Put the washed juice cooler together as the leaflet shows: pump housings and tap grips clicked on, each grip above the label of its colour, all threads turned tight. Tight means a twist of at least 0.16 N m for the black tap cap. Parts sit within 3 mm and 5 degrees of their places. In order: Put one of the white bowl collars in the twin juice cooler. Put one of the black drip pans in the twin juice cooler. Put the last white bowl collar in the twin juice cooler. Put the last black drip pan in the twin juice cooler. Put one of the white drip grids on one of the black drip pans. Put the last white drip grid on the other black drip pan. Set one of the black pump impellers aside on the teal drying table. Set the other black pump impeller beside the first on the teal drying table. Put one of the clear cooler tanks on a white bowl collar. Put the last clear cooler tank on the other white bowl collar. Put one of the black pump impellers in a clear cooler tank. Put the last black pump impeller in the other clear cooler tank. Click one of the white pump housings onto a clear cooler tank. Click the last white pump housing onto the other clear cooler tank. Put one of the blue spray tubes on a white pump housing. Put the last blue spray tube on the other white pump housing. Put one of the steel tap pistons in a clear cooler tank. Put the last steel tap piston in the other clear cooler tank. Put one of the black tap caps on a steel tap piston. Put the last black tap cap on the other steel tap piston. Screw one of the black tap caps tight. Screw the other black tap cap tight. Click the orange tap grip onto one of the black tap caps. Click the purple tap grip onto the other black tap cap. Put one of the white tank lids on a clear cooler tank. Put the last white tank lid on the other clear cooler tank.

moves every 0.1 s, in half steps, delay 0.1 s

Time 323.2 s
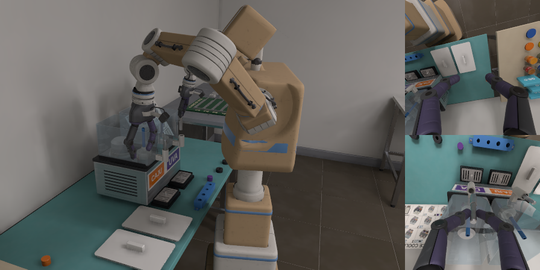C521 R481621628479598504471498404007t500490646i500513646e522537668 L462595466492600504450500413048t500533646i500468646e508522427

R503506500500506500500
hold
R504496499
hold
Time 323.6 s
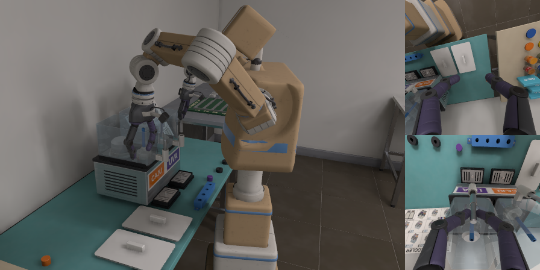C521 R481623629480598506466498406007t500490646i500513646e521539668 L462595466492600504450500413048t500533646i500468646e508522427

R503498500
R503506500503500500500
R503516500
R503524498
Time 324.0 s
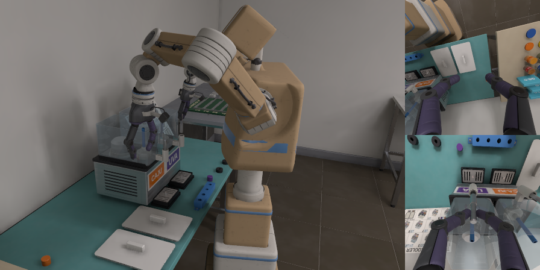C521 R481625629480598507466499406007t500490646i500513646e520539668 L462595466492600504450500413048t500533646i500468646e508522427

R502526499
R503530500
R504532499
R504538499e483518495
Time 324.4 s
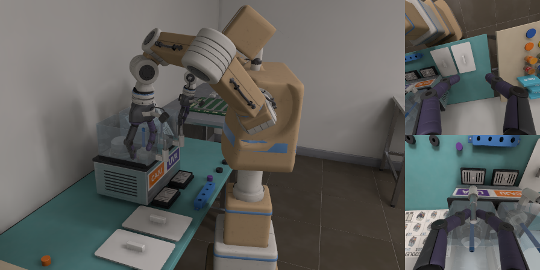C521 R481632629480598507466500406007t500490646i500513646e518542667 L462595466492600504450500413048t500533646i500468646e508522427

R503542500
R503534500
R503522500
R504510499
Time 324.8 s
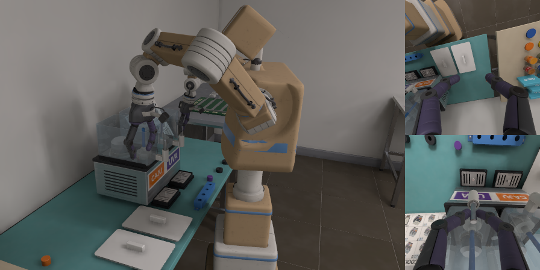C521 R481640629480598507466500406007t500490646i500513646e514547667 L462595466492600504450500413048t500533646i500468646e508522427

hold
hold
hold
hold
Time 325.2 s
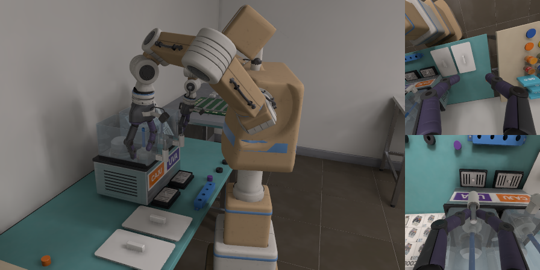C521 R482641629480598507466499406007t500490646i500513646e514548667 L462595466492600504450500413048t500533646i500468646e508522427

hold
R502496499
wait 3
R502498499t500506498i500491497
Rt500499500i500499500
Rt500498500i500502500
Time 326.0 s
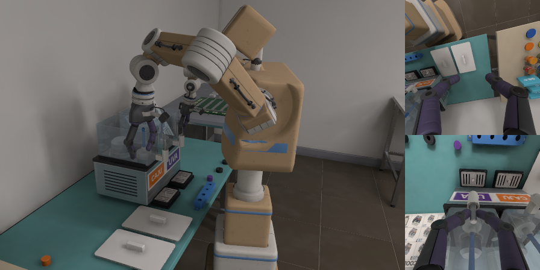C521 R482641629480598507466499406007t500490646i500513646e514548667 L462595466492600504450500413048t500533646i500468646e508522427

Rt500496500i500504500
Rt500491500i500508500
Rt500491500i500508500
Rt500494500i500503500
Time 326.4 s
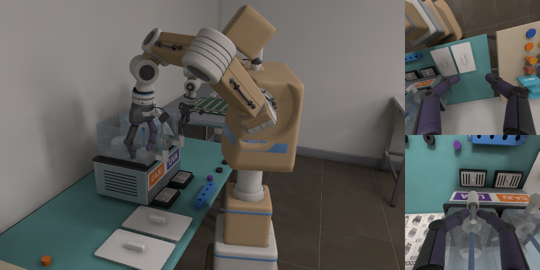C521 R481641629480598507466499406016t500485646i500517646e514548667 L462595466492600504450500413048t500533646i500468646e508522427

hold
hold
hold
R503468500t500488500i500513501
R504440502
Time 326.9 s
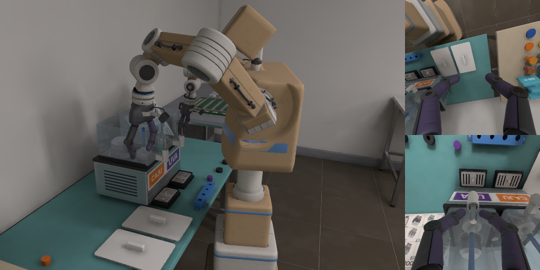C521 R482641629480598507466499406025t500479646i500520646e514548667 L462595466492600504450500413048t500533646i500468646e508522427

R509426518t500490500
R516430539
R525466564
R530508583502504499500e574538548
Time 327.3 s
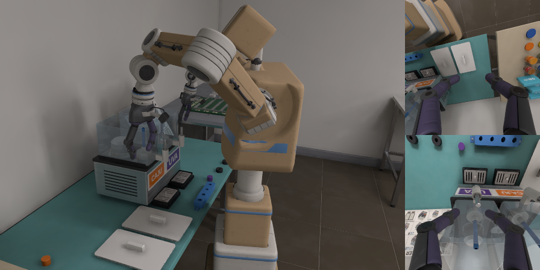C521 R483627633479598507466499406049t500467646i500532647e523542671 L462595465492600504450500413048t500533646i500468646e508522427

R534544585502514499500e566552542
R536564571503524500500
R541580554503534500500
R544588539502540503500
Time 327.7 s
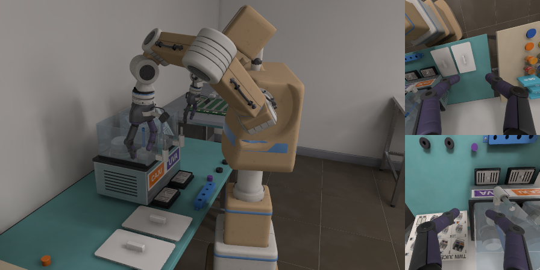C521 R489635649480598508458499409050t500467646i500533647e538553680 L462595466492600504450500413048t500533646i500468646e508522427

R548590525502542503500
R552590515504544502500e499548506
R558590505503542500500e496552501
R561588500501542502500e497550500
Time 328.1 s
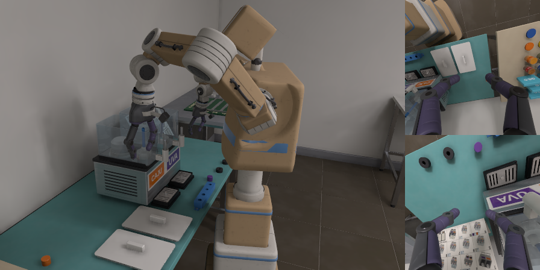C521 R499654656483597516433500426050t500467646i500533647e541564682 L462595466492600504450500413048t500533646i500468646e508522427

R566582499502540503500e500546500
R570580498502538503500e504546499
R571574500501534502500e512540498
R572574501500534500500e516536500
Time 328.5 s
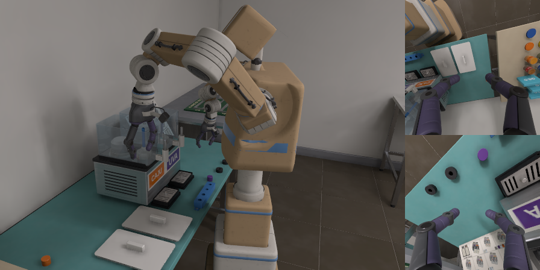C521 R513673656488597522414500449050t500467646i500533647e541574682 L462595466492600504450500413048t500533646i500468646e508522427

R573574506500534500500e521534501
R570572508501530502500
R555560508501526502500
R538548506500520503500
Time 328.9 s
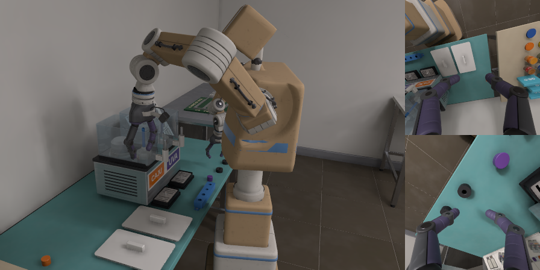C521 R528690658494597525404501472050t500467646i500533647e543583681 L462595466492600504450500413048t500533646i500468646e508522427

R518526501498512501500
hold
R502498499
hold
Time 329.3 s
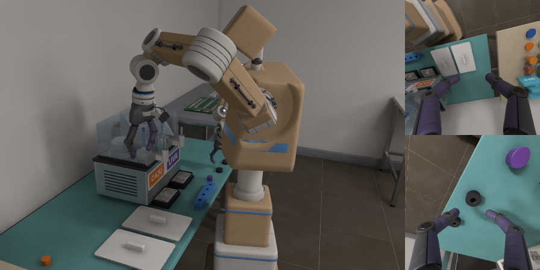C521 R533697659496596526402500482050t500467646i500533647e543586680 L462595466492600504450500413048t500533646i500468646e508522427

hold
R500514497
R499532498
R500538497
